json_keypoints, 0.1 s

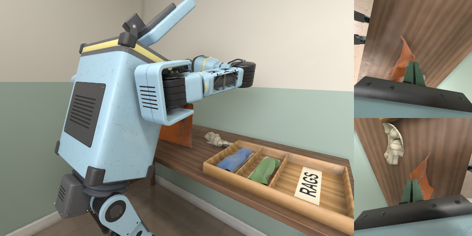R 422 -37 1108, 28 3 -96, -95 -12 -29, 3. L 430 139 1114, 11 1 -99, 96 26 11, 2. Base. Camera -368 -630 1246, 74 64 -22, 66 -75 2
{"right": {"points": [387.4, -40.5, 1223.3, 432.3, -35.9, 1111.5, 410.9, -38.5, 1105.1]}, "left": {"points": [416.3, 137.6, 1232.8, 440.1, 141.5, 1114.8, 419.1, 135.7, 1112.4]}, "base": [0.0, 0.0, 0.000]}

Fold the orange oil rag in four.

{"right": {"points": [396.3, -21.5, 1244.3, 446.1, -17.6, 1134.7, 426.1, -19.3, 1127.6]}, "left": {"points": [414.6, 156.9, 1251.6, 449.8, 161.3, 1136.5, 430.6, 157.6, 1132.2]}, "base": [0.0, -0.2, 0.000]}
